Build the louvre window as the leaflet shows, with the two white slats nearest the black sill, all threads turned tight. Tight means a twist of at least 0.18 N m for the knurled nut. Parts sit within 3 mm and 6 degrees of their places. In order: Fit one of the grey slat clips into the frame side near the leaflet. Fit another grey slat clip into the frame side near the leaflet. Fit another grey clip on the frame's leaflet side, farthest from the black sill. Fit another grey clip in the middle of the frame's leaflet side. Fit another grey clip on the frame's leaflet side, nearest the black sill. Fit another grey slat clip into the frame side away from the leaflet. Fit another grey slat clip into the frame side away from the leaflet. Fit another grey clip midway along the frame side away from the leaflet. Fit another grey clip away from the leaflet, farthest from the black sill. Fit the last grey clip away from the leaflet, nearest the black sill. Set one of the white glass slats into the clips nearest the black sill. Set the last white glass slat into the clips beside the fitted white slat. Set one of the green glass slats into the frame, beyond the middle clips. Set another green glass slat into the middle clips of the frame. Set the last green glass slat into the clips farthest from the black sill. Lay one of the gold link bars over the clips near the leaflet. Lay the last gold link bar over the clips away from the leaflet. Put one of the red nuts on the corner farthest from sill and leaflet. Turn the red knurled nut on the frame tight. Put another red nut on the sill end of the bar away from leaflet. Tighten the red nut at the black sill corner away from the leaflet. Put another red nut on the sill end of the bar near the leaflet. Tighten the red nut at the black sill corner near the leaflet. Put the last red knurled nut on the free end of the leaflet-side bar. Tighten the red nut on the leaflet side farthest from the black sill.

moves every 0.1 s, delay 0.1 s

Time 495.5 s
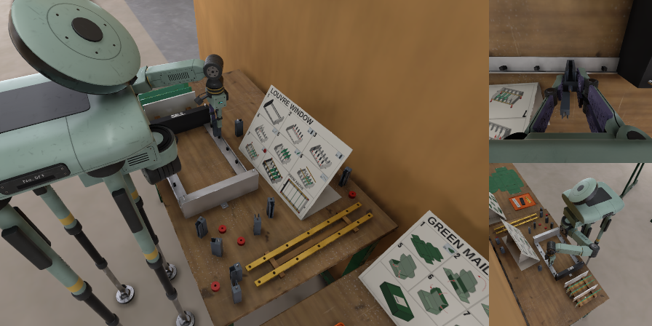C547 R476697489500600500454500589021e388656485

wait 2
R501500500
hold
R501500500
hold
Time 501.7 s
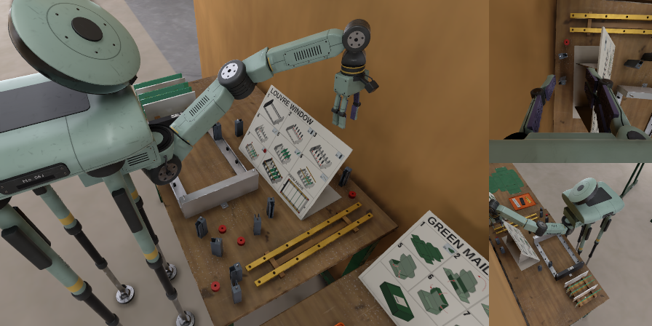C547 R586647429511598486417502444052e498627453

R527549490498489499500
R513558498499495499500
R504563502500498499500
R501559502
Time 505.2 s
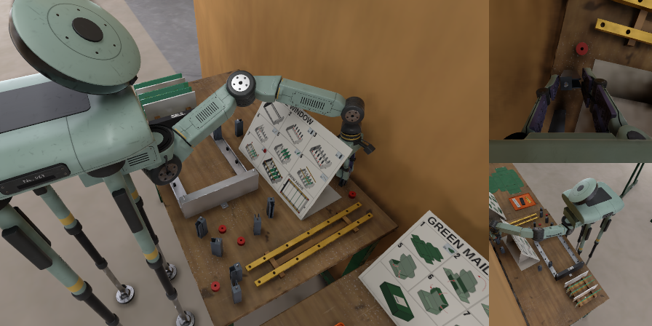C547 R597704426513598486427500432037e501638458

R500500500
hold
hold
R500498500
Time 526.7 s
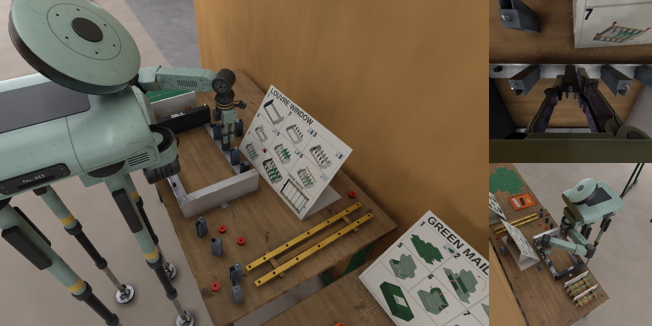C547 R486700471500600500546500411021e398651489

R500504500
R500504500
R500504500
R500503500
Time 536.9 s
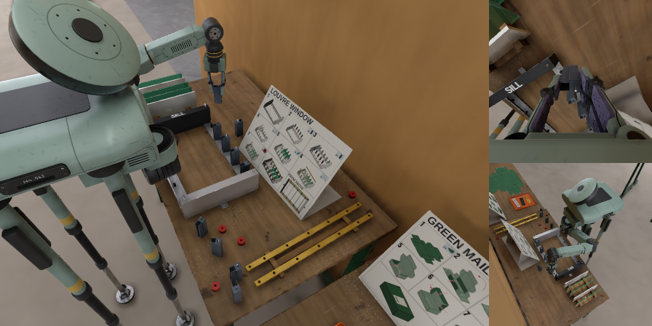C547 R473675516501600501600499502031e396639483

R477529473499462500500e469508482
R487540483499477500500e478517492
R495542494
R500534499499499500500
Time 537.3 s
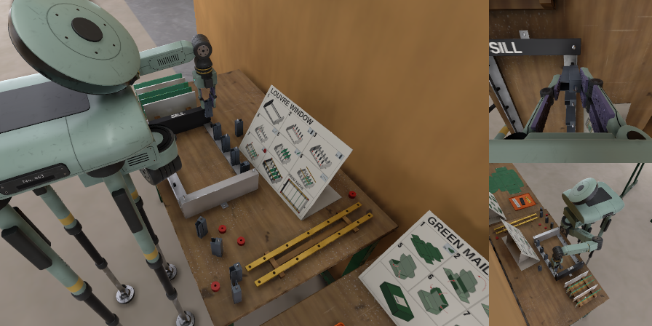C547 R465688508500600501589500545031e382642475

R501523500
R500511500
hold
R500500500
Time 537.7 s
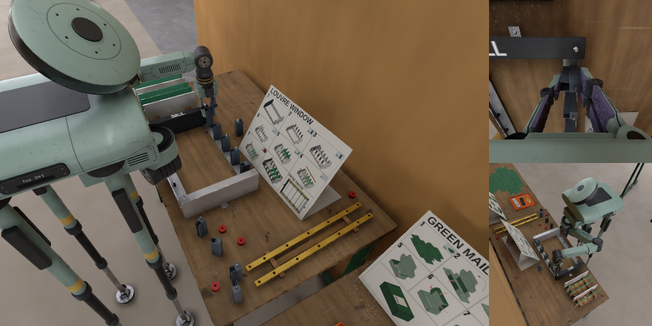C547 R465697508500600500589500546031e381647476

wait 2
R500501500
R500502499500499500500
R500504499
R500504500
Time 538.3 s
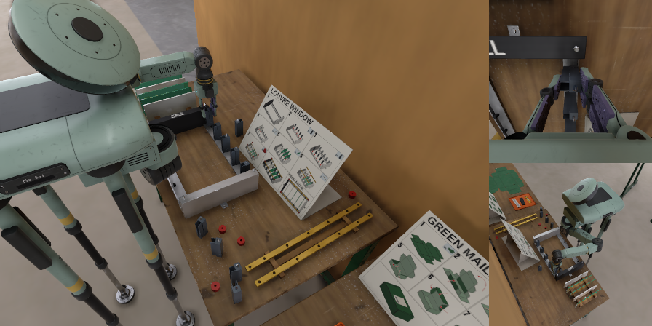C547 R465697507500600500589500546031e381647476

R500505500
R500505500
R500505500
R500504500
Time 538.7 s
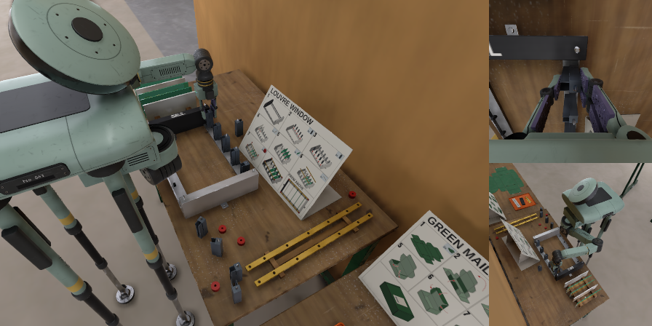C547 R465699507500600500589500546031e380648476

R500504500
R500505500
R500505500
R500504500
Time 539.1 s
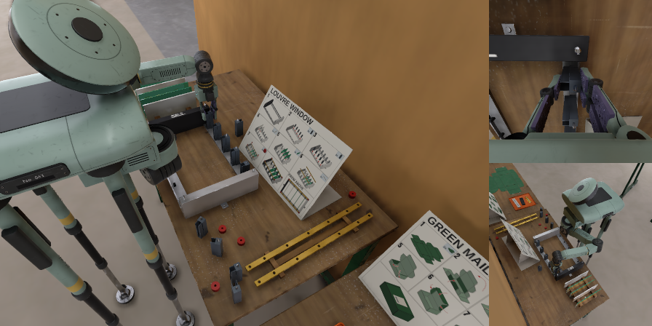C547 R465702507500600500589500546031e380649477

hold
hold
R500500500
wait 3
R500500500500500500515
R500501500
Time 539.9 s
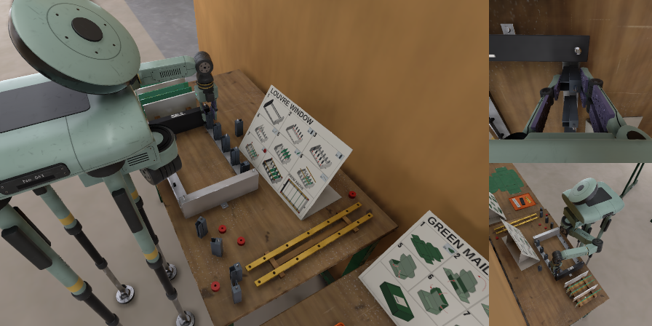C547 R465702507500600500589500546031e380649477

hold
hold
hold
hold
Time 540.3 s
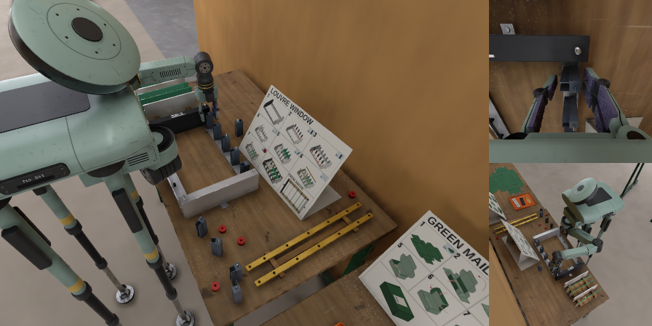C547 R465702507500600500589500546046e380649477

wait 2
R500495500
R500482500
R502469499500504500496
R509462497499513500500
R518466495500524501500
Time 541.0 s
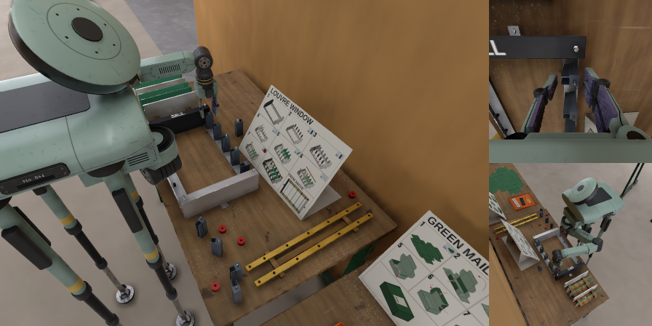C547 R465695507500600500590500544046e381646476

R527481492500537501500
R533495489500546500500
R535501488500550500500
R535501488500550500500e530505519
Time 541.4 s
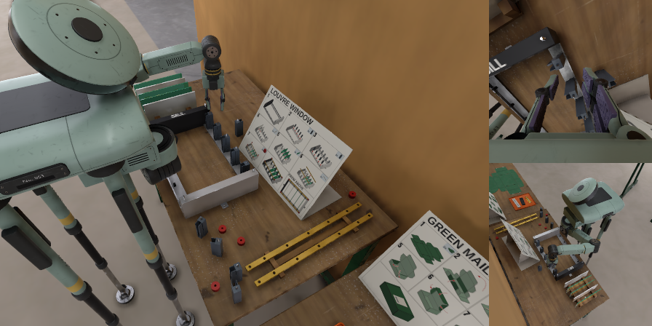C547 R475686504500600500600500497042e390645482

R535500489500549500500e530497514
R533502489500547500500e529500513
R530504490500543500500e527508514
R523508493500533499500
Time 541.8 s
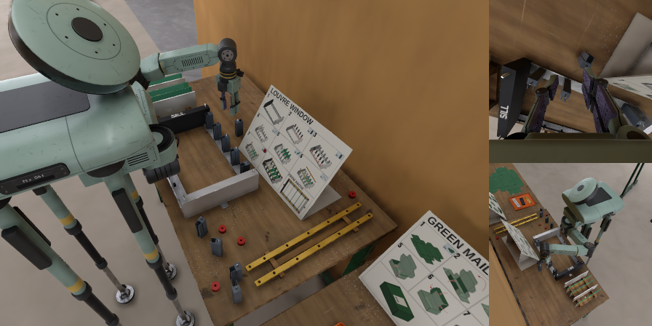C547 R490686499499600500573501432042e403646489

R514513495500520499500
R506514498500509500500e502501501
R502509499e499496498
hold
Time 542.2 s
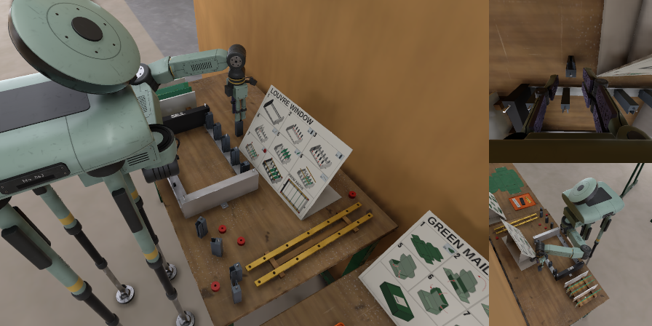C547 R497691497499600500546501411042e409649492

hold
hold
R500514500500499499491
R500527500500498499500
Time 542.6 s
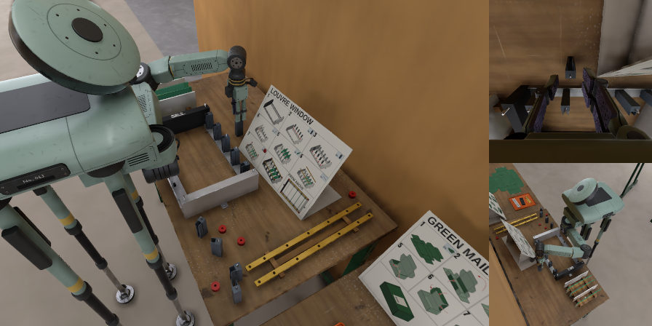C547 R497692497499600500546501411042e409648492

R499531500
R500525500500500500465
R500514499500500500500
hold
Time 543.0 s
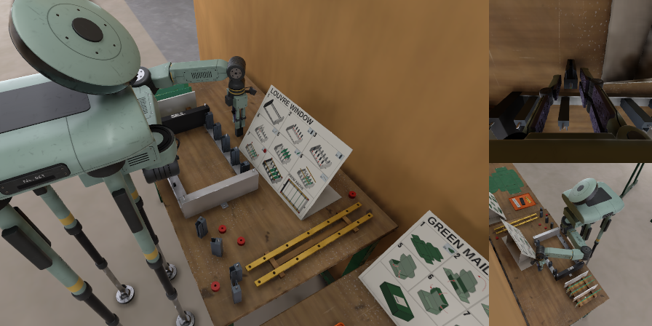C547 R497703497500600500548500412030e407654493

R500500500
hold
hold
R500498500
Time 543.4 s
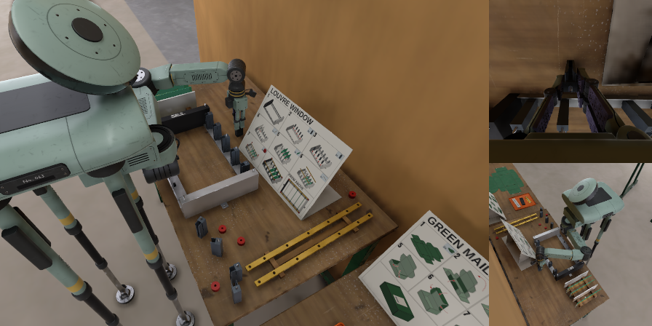C547 R497704496500600500548500412021e407654493

R499488499
R498476496
R493465486
R488459476
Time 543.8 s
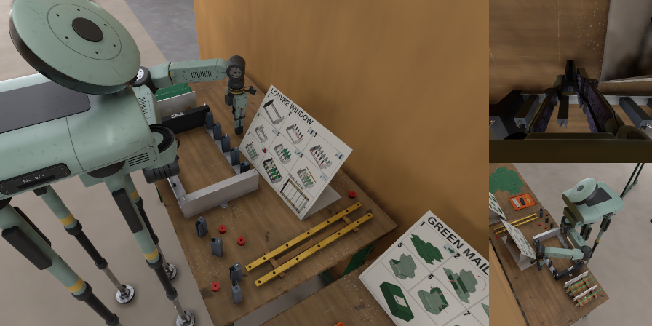C547 R496699496500600500548500412021e407652492

R484456469500501500500
R482456465
R481462461
R479470457
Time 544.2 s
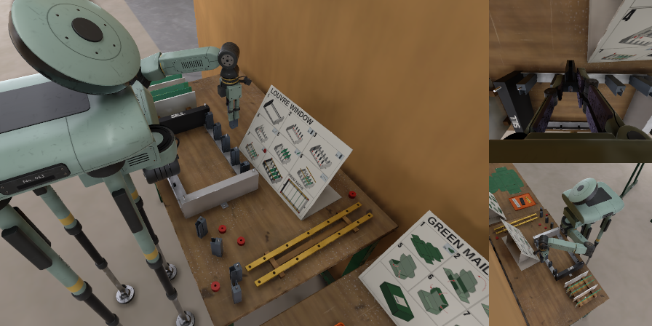C547 R490681484501600501547501412021e402643487

R476484452499501501500
R475498450
R476513452
R480525459
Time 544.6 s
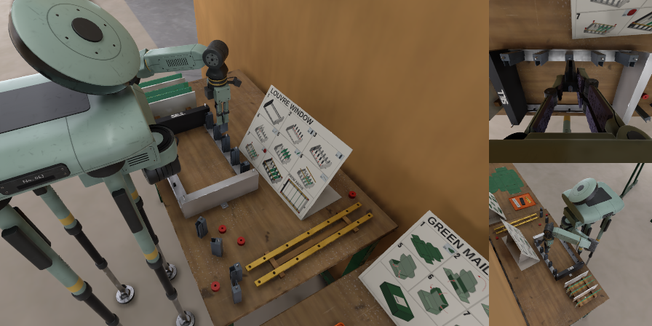C547 R480674464501600502546501411021e395638482

R487537474
R494543489
R498539497
R500527499
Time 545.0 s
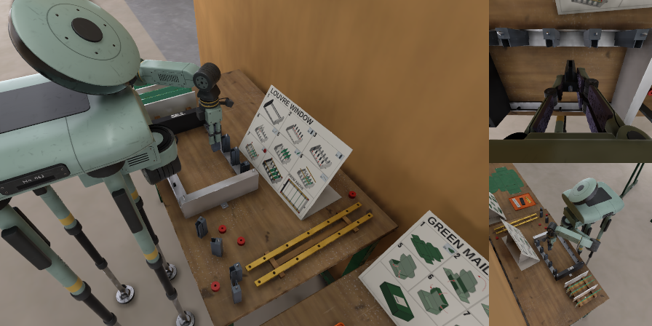C547 R474687453500600501546501411021e390642481

R500514500
hold
hold
hold
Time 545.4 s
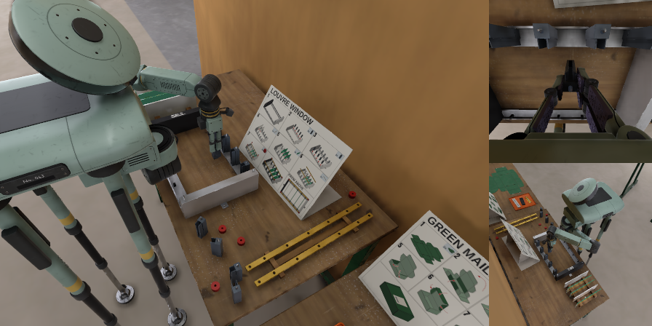C547 R474695453500600500546500411021e389645482

B498502500
B490506500
B479513500
B468519501
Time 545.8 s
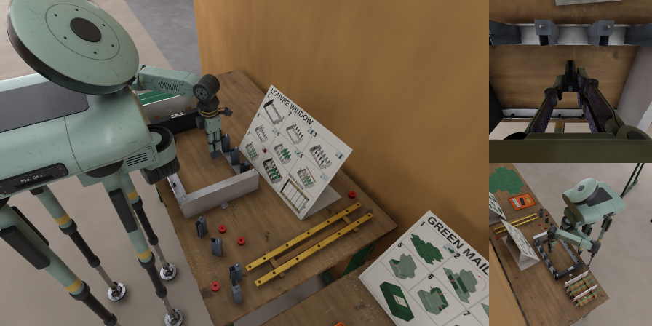C547 R472695453500600500546500411021e388645482

B460525501
B453530501
B448533501
B444534501
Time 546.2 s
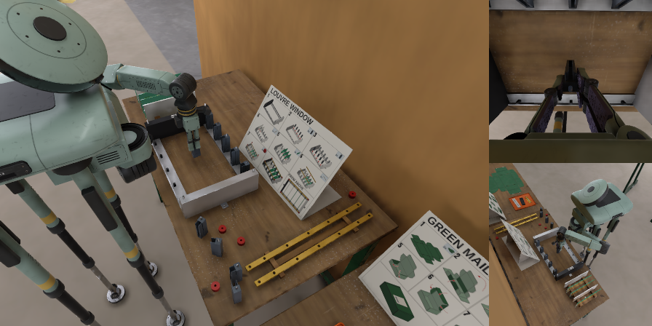C547 R451695455500600500546500411021e369645484

B445534501
B446533501
R500500500 B451530501
B457527500
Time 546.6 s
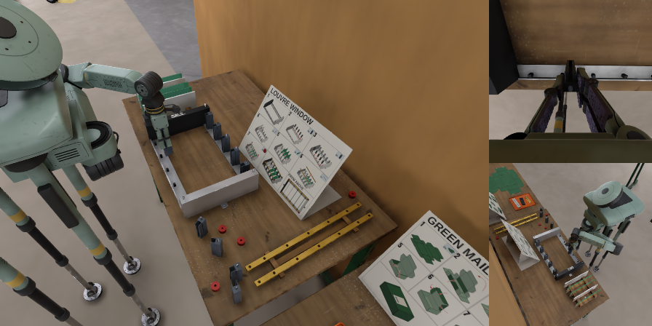C547 R423695458500600500547500412021e341645486

B467521500
B476515500
B486508501
hold
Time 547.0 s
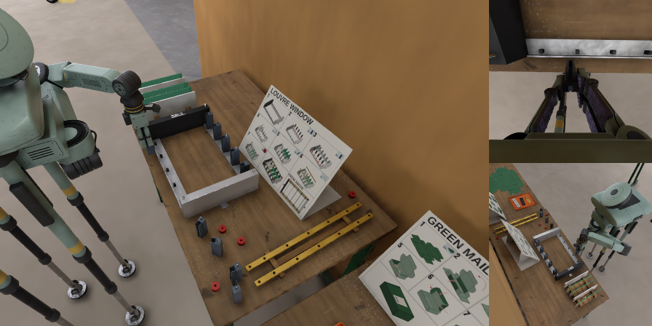C547 R407695459501600500547500412021e323645487

hold
hold
hold
hold
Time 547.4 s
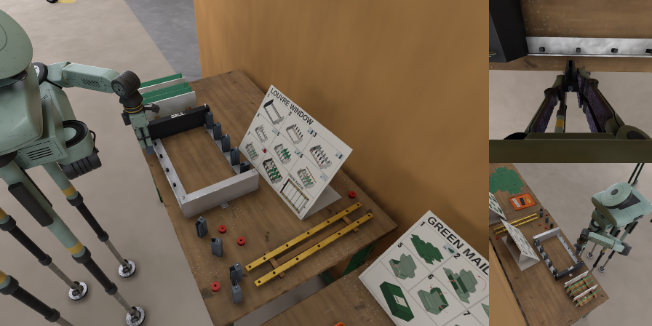C547 R407695459500600500547500412021e322645487

hold
hold
R509496501
R519493502
R527496502500501500500
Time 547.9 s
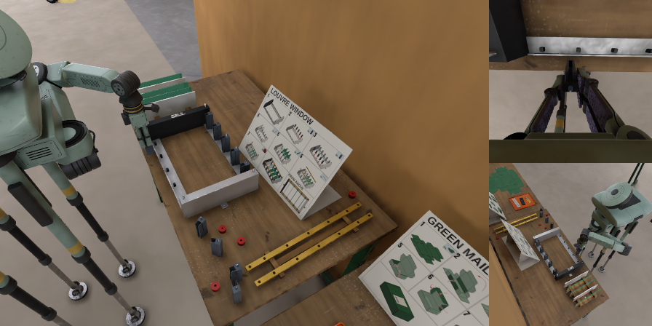C547 R408694459500600500547500412021e323645488

R528502502500501500500
R519508502
R508511501
R501508500
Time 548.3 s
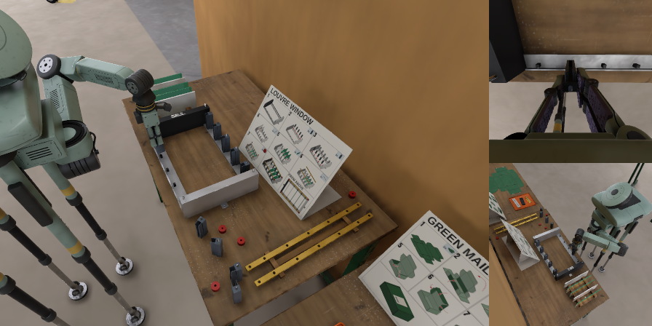C547 R418695460499600500546500411021e334640492

hold
hold
R500501500
R500502500
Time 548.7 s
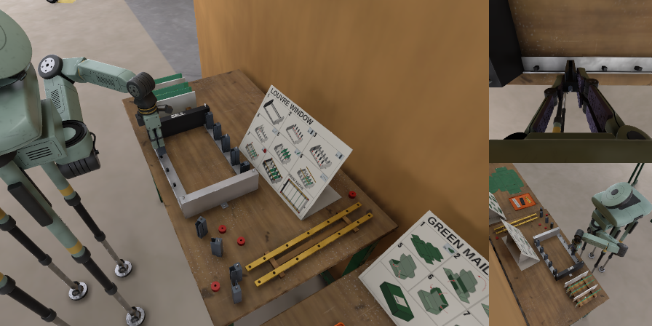C547 R419697460500600500546500411021e334641492

R500504500
R500505500
R500505500
R500504500
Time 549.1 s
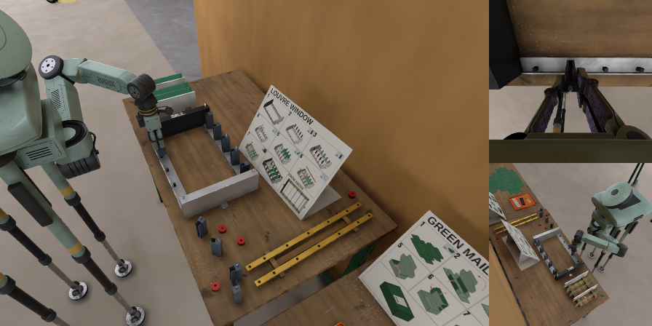C547 R419698460500600500546500411021e334641492

R500504500
R500505500
R500505500
R500504500
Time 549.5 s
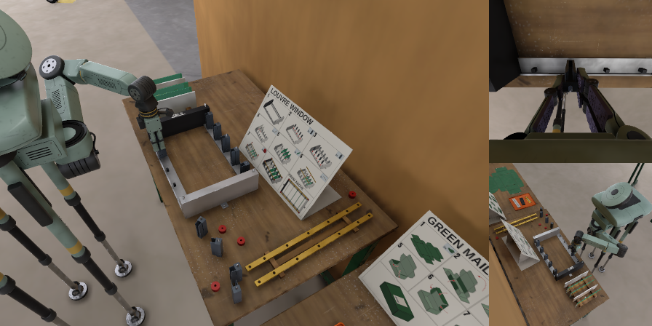C547 R419700460500600500546500411021e334642492

R500504500
R500504500
R500504500
R500503500
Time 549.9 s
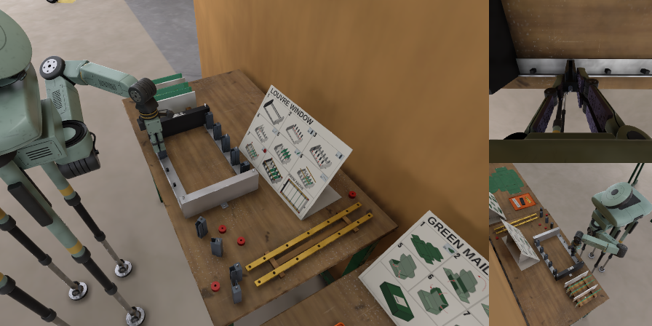C547 R419702460500600500546500411021e334643493

hold
hold
R500500500
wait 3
R500501500500500500515
R500502500
